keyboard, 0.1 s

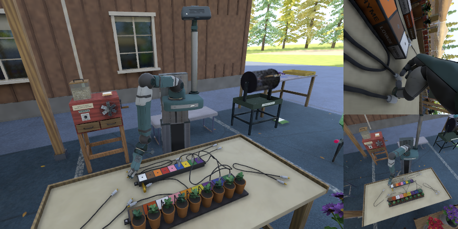R -284 703 808, -53 84 -4, 5 -1 -100, 7, tips 17 31 107, 18 62 108, 6 44 74. Base. Camera 712, -2 37 93, 100 5 0

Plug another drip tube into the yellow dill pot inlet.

> f2 x6 thumb 0 -2 0 index 0 -1 -1
